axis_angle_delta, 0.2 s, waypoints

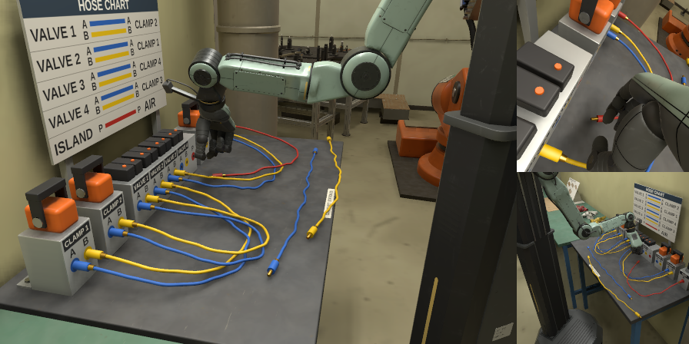R 402 433 71, -13 24 -96, 75 -61 -25, 12, tips 23 34 129, 23 78 130, 8 53 89, -13 48 79. Base. Camera -587 653 462, 86 -32 -39, -35 -94 0

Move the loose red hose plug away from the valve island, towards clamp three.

position: 0.9 -3.5 -0.9; rotation: -0.26 -0.68 0.68 11.4; gripper: 1.3; thumb: 0.0 0.0 0.0; index: -0.1 0.0 0.0; middle: 0.0 0.0 0.0; ring: 0.0 0.0 0.0
base: 0.0 0.0 0.0
